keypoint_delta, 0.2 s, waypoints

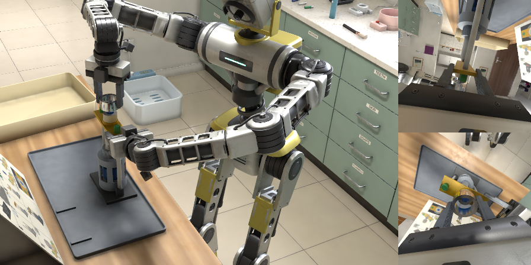R -214 769 1351, 0 100 0, 93 0 -38, 53. L -185 837 1290, -45 26 86, -89 0 -46, 48. Camera 1909, 2 54 84, 100 -4 0

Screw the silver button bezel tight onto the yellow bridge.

R500505497508501496493501504 L500500500506500503494500497
